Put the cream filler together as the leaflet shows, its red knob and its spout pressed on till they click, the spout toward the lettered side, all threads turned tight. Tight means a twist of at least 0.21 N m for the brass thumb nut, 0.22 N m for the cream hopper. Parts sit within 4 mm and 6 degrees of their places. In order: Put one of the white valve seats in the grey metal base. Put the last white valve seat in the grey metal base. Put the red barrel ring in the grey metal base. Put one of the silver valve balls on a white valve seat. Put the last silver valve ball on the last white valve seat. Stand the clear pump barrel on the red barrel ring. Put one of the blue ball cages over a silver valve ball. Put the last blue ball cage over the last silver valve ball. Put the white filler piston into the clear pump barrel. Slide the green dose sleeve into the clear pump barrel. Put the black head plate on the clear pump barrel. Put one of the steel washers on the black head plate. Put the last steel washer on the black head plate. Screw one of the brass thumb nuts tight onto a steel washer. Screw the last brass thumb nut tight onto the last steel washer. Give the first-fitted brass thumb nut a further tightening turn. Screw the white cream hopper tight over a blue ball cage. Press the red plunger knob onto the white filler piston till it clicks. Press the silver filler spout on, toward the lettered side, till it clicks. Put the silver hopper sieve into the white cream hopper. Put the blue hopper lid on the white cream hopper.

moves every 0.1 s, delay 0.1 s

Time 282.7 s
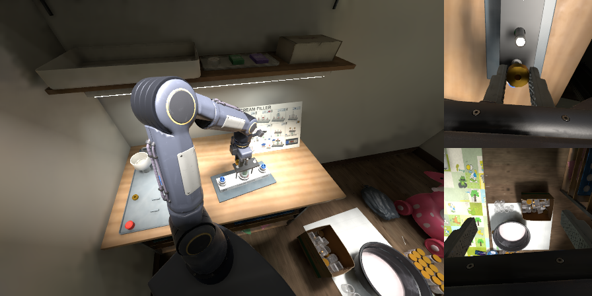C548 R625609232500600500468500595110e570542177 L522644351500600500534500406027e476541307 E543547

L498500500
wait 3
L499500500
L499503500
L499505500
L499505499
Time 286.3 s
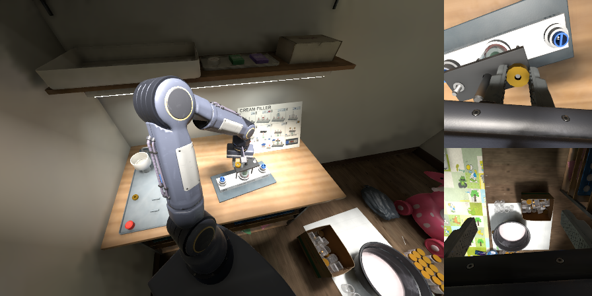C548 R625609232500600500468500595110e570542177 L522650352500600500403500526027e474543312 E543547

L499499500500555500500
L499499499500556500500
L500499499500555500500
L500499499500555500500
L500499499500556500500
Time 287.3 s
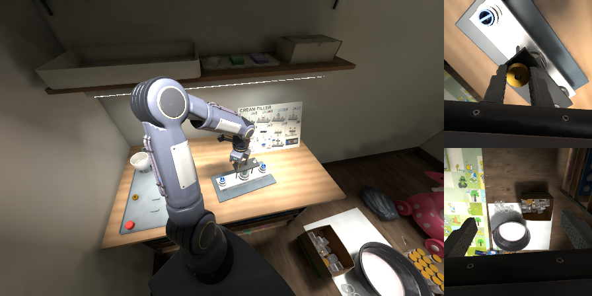C548 R626609232500600500468500595110e570542177 L522650352500600500561500579027e470545315 E543547

L500499498500556500500
L500499498500556500500
L499500498500556500500
L499500498500555500500
L499500498500556500500
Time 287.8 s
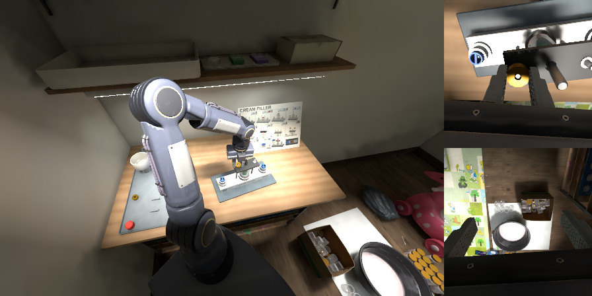C548 R625609232500600500468500595110e570542177 L522650352500600500600500492027e468546316 E543547

L499500498500555500500
L499500498500551501509
L499500498500534501500
L499500498500514500500
hold
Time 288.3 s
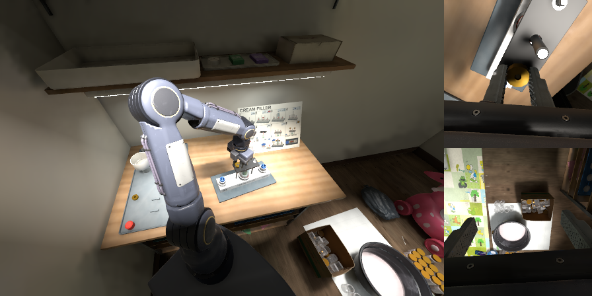C548 R625609232500600500468500595110e570542177 L522650351500600500565500424036e467547317 E543547

hold
L499499500
hold
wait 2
L499500499500477500500
L499500499500453500500
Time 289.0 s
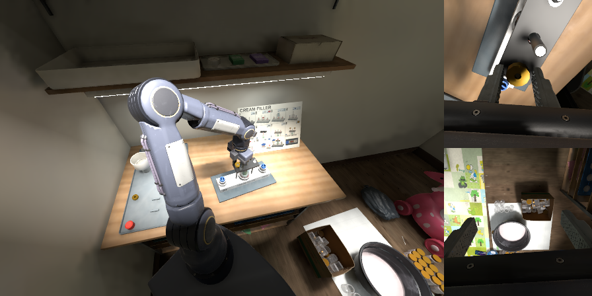C548 R625609232500600500468500595110e570542177 L522650352500600500566500425036e467547317 E543547

L500499499500442500500
L500499499500442500500
L499499499500442500500
L499499499500441500500
L499499499500441500500
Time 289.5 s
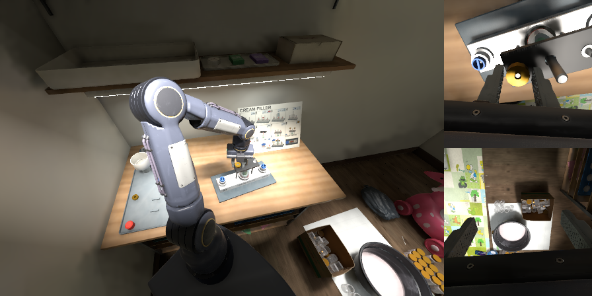C548 R625609232500600500468500595110e570542177 L522650352500600500599500517036e469545316 E543547

L499500500500441500500
L499500500500442500500
L499499499500442500500
L499499499500442500500
L499499499500442500500
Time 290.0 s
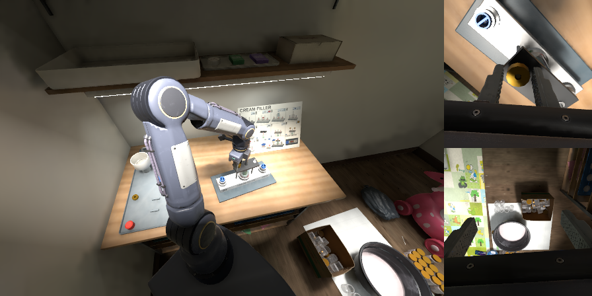C548 R625609232500600500468500595110e570542177 L522650352500600500534500594036e471544314 E543547

L499499499500441500500
L499499500500442500500
L499500500500442500500
L500500499500442500500
L500499499500441500500e502500500
